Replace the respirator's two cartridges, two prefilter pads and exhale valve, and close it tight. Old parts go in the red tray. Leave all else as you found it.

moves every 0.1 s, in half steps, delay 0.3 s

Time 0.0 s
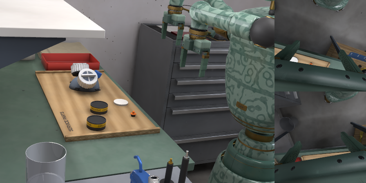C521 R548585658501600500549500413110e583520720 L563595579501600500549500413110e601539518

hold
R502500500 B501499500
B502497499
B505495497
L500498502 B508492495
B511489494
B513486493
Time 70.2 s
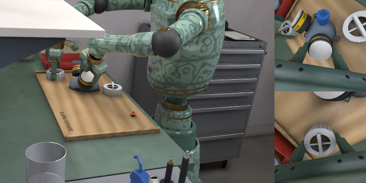C521 R422632633500600500506500400078e458556692 L462621600478582553574550455063e528558526

hold
hold
L496520513
L499512508
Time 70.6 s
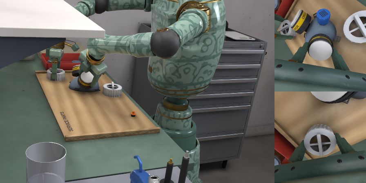C521 R423632633500600500506500400078e458556692 L462621600478582553574550455063e528558526

L502504502
L504498499
L504492497
L504492497
L502492498
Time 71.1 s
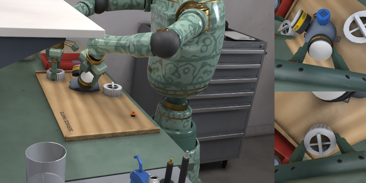C521 R422632634500600500506500400078e458556693 L462621600478582553574549454063e528558526

hold
hold
hold
L500502502
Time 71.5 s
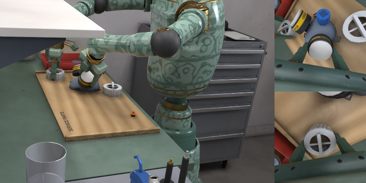C521 R422632634500600500506500400078e458556693 L463620599478582552574549454063e529557525

L499504504
hold
L500500502502500500517
hold
hold
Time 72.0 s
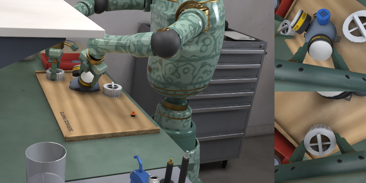C521 R422632633500600500506500400078e458556692 L462621600478582553574549454063e528558526

hold
hold
hold
L502496500
L508478486
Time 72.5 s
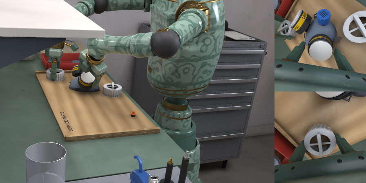C521 R422632633500600500506500400078e458556692 L462621600478582553574549455080e529558526

L514458477500496498500
L526458487495474483500
L534470506491452465517
L540484517490440457500
L542492517488436459500
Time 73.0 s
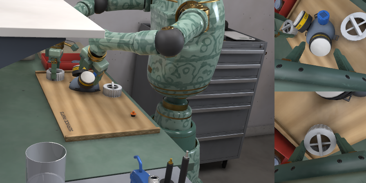C521 R422632633500600500506500400078e458556692 L465615597478583551579545459080e532554524

L546496516487432462500
L546500520486432466500
L546502520484432468500e461488519
L546506518482430471500e456488524
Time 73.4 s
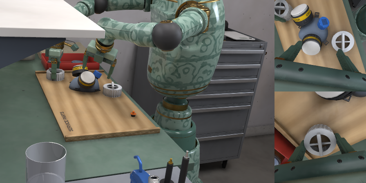C521 R422632633500600500506500400078e458556692 L474612600485593534599517498097e528551525

L542512517481428475500
L539520515480428479500
L535528512480428481500
L530532509481434483500
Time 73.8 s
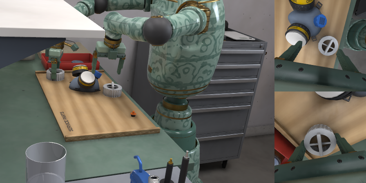C521 R422632633500600500506500400078e458556692 L483614603492598516589500546097e519549530

L517522505486458490500
L507508503493484497500
L502500502
hold
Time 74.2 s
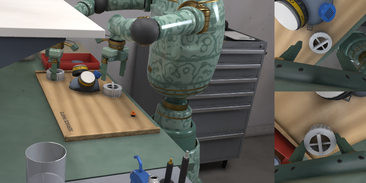C521 R422632633500600500506500400078e458556692 L489620605500600500560500580097e511552537

L502504500
L502530498
L502556498
L502560500
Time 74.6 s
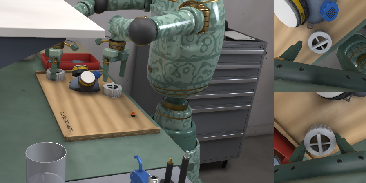C521 R422632633500600500506500400078e458556692 L489620605500600500560500580097e510553537

L502550500
L502532500
L500514500
L500502500
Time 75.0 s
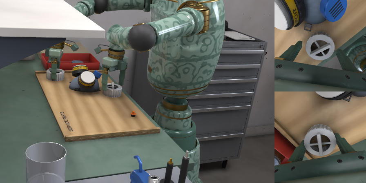C521 R422632633500600500506500400078e458556692 L489631605500600500560500580097e510559538

hold
L502500500500500500468
hold
hold
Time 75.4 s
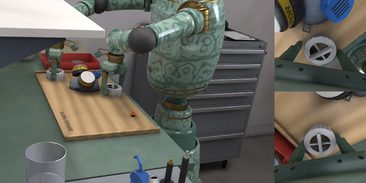C521 R422632633500600500506500400078e458556692 L489633605500600500560500580097e511560538

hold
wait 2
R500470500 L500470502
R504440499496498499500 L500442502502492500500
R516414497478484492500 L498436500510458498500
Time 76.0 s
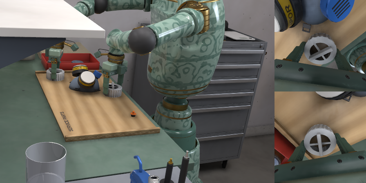C521 R422632633500600500506500400078e458556692 L489633605500600500560500580078e511560538

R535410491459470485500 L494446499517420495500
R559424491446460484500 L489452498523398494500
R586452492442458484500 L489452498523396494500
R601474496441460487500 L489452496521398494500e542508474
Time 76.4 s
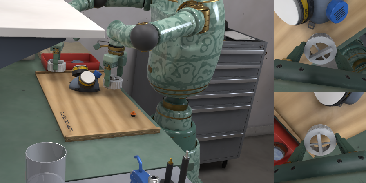C521 R425617632505599486516485402079e455549703 L489622605501600506534494594078e514557534

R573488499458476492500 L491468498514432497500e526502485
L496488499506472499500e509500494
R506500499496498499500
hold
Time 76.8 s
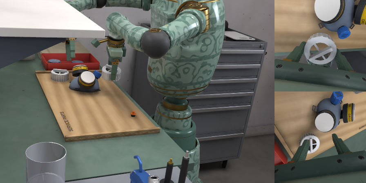C521 R442610632520587454537450422065e456556725 L486613604496598520468480593078e523559529

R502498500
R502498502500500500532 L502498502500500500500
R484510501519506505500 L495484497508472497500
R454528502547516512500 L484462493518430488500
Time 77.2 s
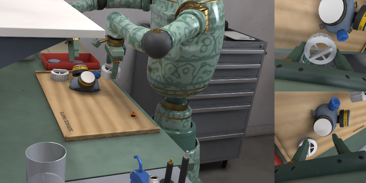C521 R443610631521586453537448423065e456557725 L486613604495598520466480592078e523560529

R435536502567524520500 L473456487527400483500
R429536503572528525500 L466464480531392478500
R446522504553522521500 L459478475532394474500
R472508503527512513500 L452488472533394471500
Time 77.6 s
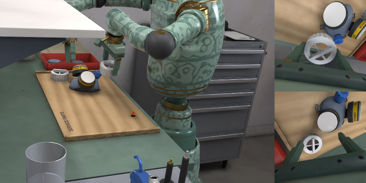C521 R435615632511597477532474409097e455550711 L483607603492596528430475567078e527561527

L451500475537396467500
L453508476538398464500
L459522477539400460500e524528500
L466538482541402458500
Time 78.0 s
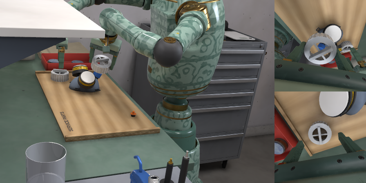C521 R428618632500600500523500403097e456546696 L473604597486590542401487493078e533566525

L480534490531428468500
L493518495516464485500
hold
hold
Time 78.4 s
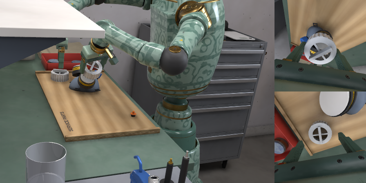C521 R428618632500600500523500403097e456546697 L466610594479582553427523435078e538572526

R502504502
R500530502500500498500
R500558502
R500564500
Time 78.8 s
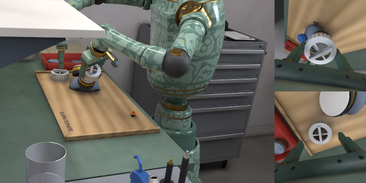C521 R428618632500600500523500403097e456546697 L466611593477582553431525433078e539573526

R502552500
R502532500
R500514500
R500502500
